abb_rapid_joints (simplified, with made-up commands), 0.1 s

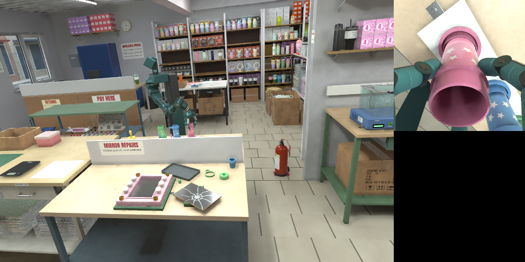R joints -97 61 62 41 -107 122, -56 560 121, -1 0 -100, 99 -13 -1, 45, tips 0 -31 152, 27 16 152, -26 15 151. Torso joints 587. Base. Camera 699 2450 827, -37 -86 -35, -90 42 -9
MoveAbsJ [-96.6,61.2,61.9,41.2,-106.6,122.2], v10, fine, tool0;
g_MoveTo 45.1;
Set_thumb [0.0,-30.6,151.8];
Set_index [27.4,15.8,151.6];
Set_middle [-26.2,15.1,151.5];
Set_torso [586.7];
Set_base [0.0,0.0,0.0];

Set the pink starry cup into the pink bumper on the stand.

MoveAbsJ [-96.6,60.4,61.0,40.8,-105.3,121.1], v50, fine, tool0;
g_MoveTo 30.1;
Set_thumb [0.0,-9.3,143.1];
Set_index [2.4,-1.2,138.6];
Set_middle [-2.2,1.1,139.5];
